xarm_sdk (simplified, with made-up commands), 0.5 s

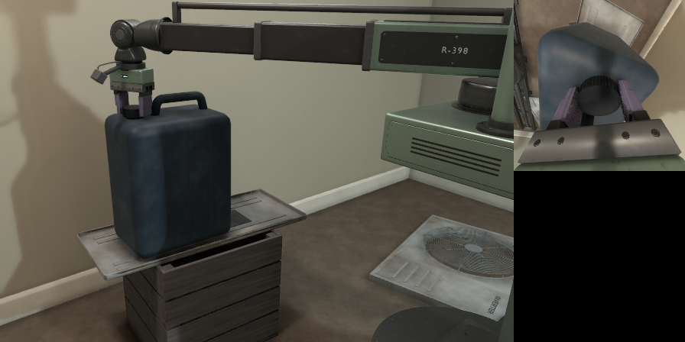R 736 441 759, 0 0 -100, 87 49 0, 56. Camera -337 917 1006, 73 -60 -34, -63 -78 2
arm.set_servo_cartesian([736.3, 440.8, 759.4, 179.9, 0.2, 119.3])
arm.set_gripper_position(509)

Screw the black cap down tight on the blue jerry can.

arm.set_servo_cartesian([736.1, 440.8, 758.4, 179.9, 0.1, 104.3])
arm.set_gripper_position(437)
